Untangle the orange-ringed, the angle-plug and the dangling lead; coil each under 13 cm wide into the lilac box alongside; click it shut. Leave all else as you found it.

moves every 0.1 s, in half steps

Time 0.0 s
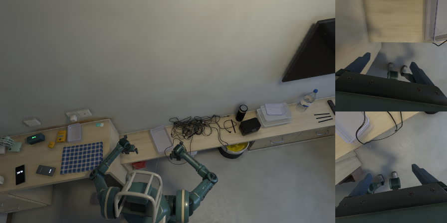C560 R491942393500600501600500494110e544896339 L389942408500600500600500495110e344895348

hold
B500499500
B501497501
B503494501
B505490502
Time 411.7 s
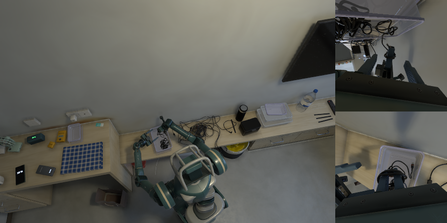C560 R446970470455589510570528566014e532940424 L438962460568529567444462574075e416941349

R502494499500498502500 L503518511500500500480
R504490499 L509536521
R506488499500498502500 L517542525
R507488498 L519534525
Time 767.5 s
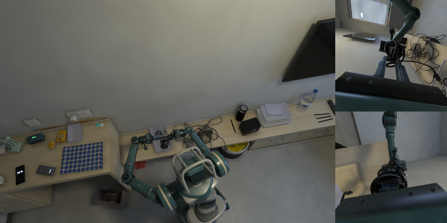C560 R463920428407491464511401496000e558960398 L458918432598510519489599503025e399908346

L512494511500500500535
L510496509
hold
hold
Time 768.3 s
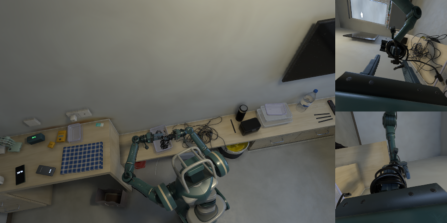C560 R463920428407491464511401496000e558960398 L459917433598510519489599503060e399908348

hold
hold
L496500499
L481500495
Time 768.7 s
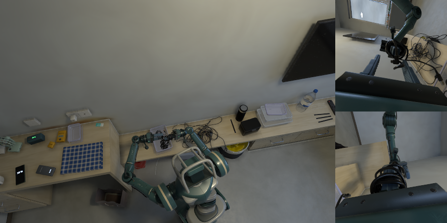C560 R463920428407491464511401496000e558960398 L459917433598510519489599503060e399908348

L463500491
L453500489
L451500488
L451500488
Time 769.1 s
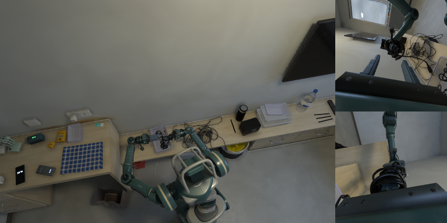C560 R463920428407491464511401496000e558960398 L449917431598510519489599503060e398907345

L451500488
L454500487
L456500487
L471500493
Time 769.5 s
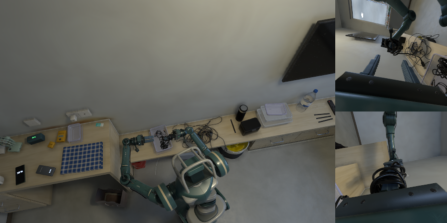C560 R463920428407491464511401496000e558960398 L440917428598510519489599503060e397907343

hold
hold
hold
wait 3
L501500502
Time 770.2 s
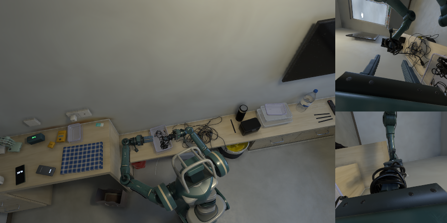C560 R463920428407491464511401496000e558960398 L439917428598510519489599503060e397907343

hold
hold
hold
R509478496500494502500 L509506498480504491485
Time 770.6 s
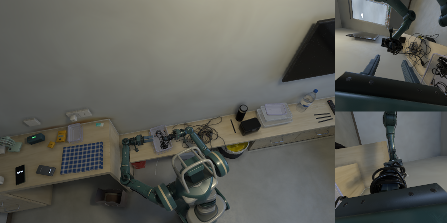C560 R463919428407491464511401496000e558960398 L440917428598510519489599502060e397907344

R521456491497488503500 L519514496459506482500
R526444488497484503500 L525518498448506475500
R526444486499484504500 L525516498448506475500
R526444488499484504500 L523516497448508477500e513510515
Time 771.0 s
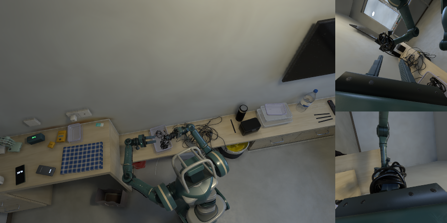C560 R468908425412488454514401499000e558958403 L445920428599499512505594466045e400910347

R528444488499486504500 L525516498448508477500
R526444488497486503500 L523514499448506475500
R526444488497484503500 L523516497448506475500
R526444488497484503500 L523516499448506477500
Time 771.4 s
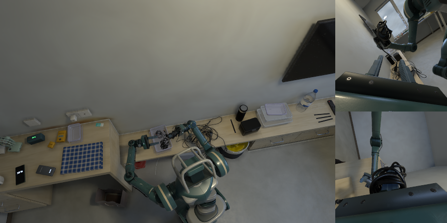C560 R473896423418485445516401502000e557955409 L450924427598485510518573434045e402913349

R525446490499484504500 L525516500448508477500
R526446488499484504500 L523516499448508475500
R527446490497484503500 L522516501448506475500
R528444488497486503500 L522516501448506477500
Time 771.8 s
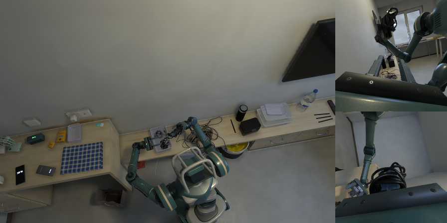C560 R479885420425482437518402506000e554950415 L455927428595473513524539411045e404918349

R523448489499486504500 L522516501448506477500
R514466491499490504500 L522518501448506477500e501514494
L520518501452506478500
R502500500 L514510501470504487500
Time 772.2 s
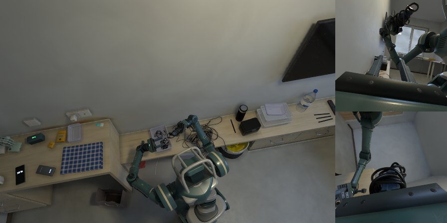C560 R482879419429481433520402507000e552947418 L459931428591464520523502403045e405921347

L504502501489502495500
L500500502
hold
L504498501
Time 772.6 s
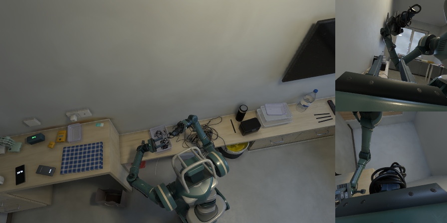C560 R482879419429481433520402507000e553947418 L459931428591464521522500402045e405922347

L516484502
L530470503
L536466505
L534470506
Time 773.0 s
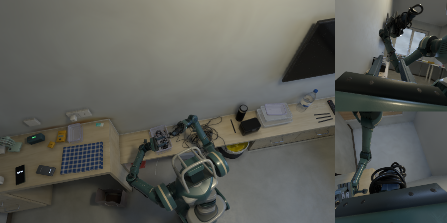C560 R482879419429481433520402507000e553947418 L465925429591464521522500403045e404920347

L532474506
L530480505
L527486507
L525490506
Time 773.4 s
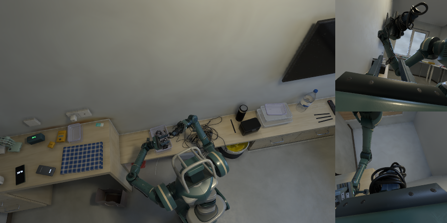C560 R482879419429481433520402507000e553947418 L471921430591464521522500402045e404919349

L516494504
hold
L500500500
hold
L500500500500500500485
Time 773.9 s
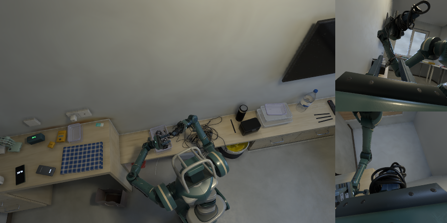C560 R482879419429481433520402507000e553947418 L473921430591464521522500403045e405919349

L503500503
L508500508500500500460
L507498506500500500467
L503498503
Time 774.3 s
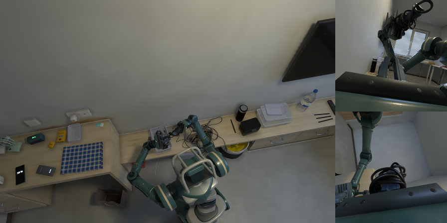C560 R482879419429481433520402507000e553947418 L474921431591464521522500403011e406919350

hold
hold
hold
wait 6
R490504506499510498500 L500510502496492507500
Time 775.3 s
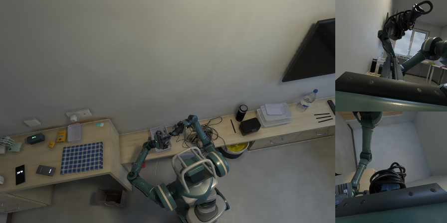C560 R482879419429481433520402507000e553947418 L474921432591464521522500403006e406919350

R481508512497522495500 L500522502494484517500
R471514518498532491500 L497534503491476527500
R466516523497540489500 L497540505488472532500
R468516521496536491500 L497536505489476530500
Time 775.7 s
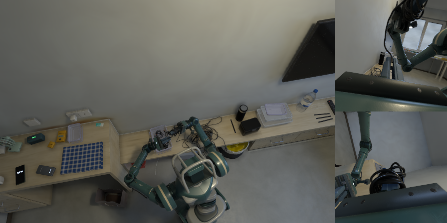C560 R476882422415484450515401506000e556950416 L473927432591481537537499407006e400916344

R474514521498528493500 L500528500492482525500
R473518535495514495500 L508520475494488515500
R470522548491504496500 L515514448496492507500
R466532554489500495500 L517506436497494503500
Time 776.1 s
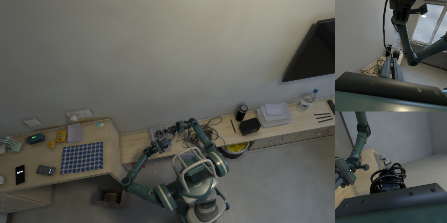C560 R470886430409486461512401508000e556950416 L475931428588493546547500411006e396914337

R467540552489500495500 L518494441499496504500
R468548548489498495500 L519482447499496504500
R469554542489498495500 L517476455497496503500
R471560534489498493500 L515468463497496503500
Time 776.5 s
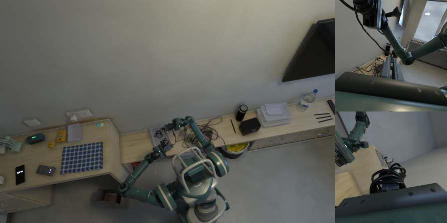C560 R464895439409485461509402516000e552950416 L478929416587496550550500413006e392913327

R475566527489500493500 L513462472499496504500
R477568519491500496500 L509458481499496504500
R481570512491498496500 L504458491498496501500
R483572502489498495500 L500458502498496501500
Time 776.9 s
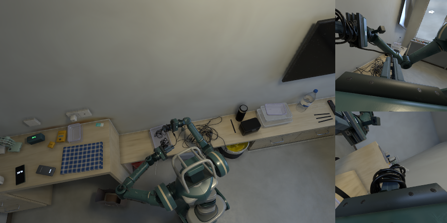C560 R459907444409486461506403523000e551952413 L480921412585499552552500415006e390907324

R486568497489498495500 L496460509499496504500
R493542496 L496474507
hold
hold
